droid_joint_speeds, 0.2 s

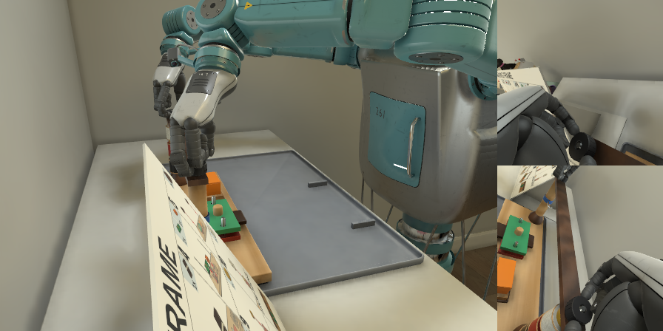R joints 107 27 -83 66 102 -65 -19, 653 -108 189, 0 0 -100, 56 83 0, 18, tips 17 24 107, 17 70 108, 7 44 74. L joints 119 23 -104 72 71 -99 105, 650 234 192, 0 1 -100, -49 -87 -1, 18, tips 17 -23 107, 17 -70 108, 6 -43 72. Torso joints 211. Base. Camera 708 698 384, -26 -89 -37, -96 28 -1

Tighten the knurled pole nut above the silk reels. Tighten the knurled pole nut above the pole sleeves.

[-0.08, -0.30, 0.25, -0.73, 0.42, -0.52, -1.27, 0.81, 0.000, 0.000, 0.000, 0.000, 0.000, 0.000, 0.000, 0.000, 0.000, -0.03, -0.36, -0.08, -0.62, 0.23, -0.36, 0.51, 0.81, 0.000, 0.000, 0.000, 0.000, 0.000, 0.000, 0.000, 0.000, 0.000, -0.003, 0.000, 0.000, 0.00]
